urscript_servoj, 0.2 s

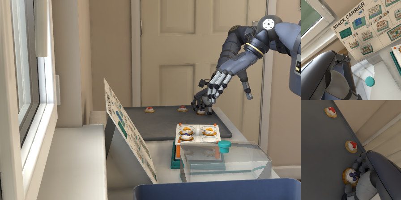R joints 80 78 -113 132 35 -91 131, 373 -398 781, 1 0 -100, 42 -91 1, 25, tips 16 18 107, 17 73 108, 6 44 72, -10 40 66, -22 39 59. L joints 95 69 -74 111 75 -81 42, 534 321 1052, 0 0 -100, -100 0 0, 96, tips 15 12 123, 21 -106 124, 4 -106 125, -13 -107 122, -28 -104 102. Torso joints 627. Base. Camera 1060 1617 1411, -21 -94 -26, -98 22 0
servoj([1.3889, 1.3536, -1.9781, 2.2958, 0.6052, -1.5801, 2.2846]) # right
rq_move(189) # right
set_thumb([0.016, 0.018, 0.107]) # right
set_index([0.017, 0.073, 0.108]) # right
set_middle([0.006, 0.044, 0.072]) # right
set_ring([-0.010, 0.040, 0.066]) # right
set_little([-0.022, 0.039, 0.059]) # right
servoj([1.6647, 1.1999, -1.2963, 1.9405, 1.3014, -1.4168, 0.7354]) # left
rq_move(0) # left
set_thumb([0.015, 0.012, 0.123]) # left
set_index([0.021, -0.106, 0.124]) # left
set_middle([0.004, -0.106, 0.125]) # left
set_ring([-0.013, -0.107, 0.122]) # left
set_little([-0.028, -0.104, 0.102]) # left
set_torso([0.627])
set_base([0.000, 0.000, 0.0000])

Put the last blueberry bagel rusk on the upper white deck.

servoj([1.3934, 1.3578, -1.9724, 2.3037, 0.6140, -1.5859, 2.2790]) # right
rq_move(229) # right
set_thumb([0.016, 0.022, 0.106]) # right
set_index([0.017, 0.070, 0.107]) # right
set_middle([0.006, 0.044, 0.070]) # right
set_ring([-0.010, 0.040, 0.063]) # right
set_little([-0.021, 0.040, 0.057]) # right
servoj([1.6656, 1.1992, -1.2959, 1.9396, 1.3020, -1.4176, 0.7350]) # left
set_base([0.000, 0.000, 0.0002])
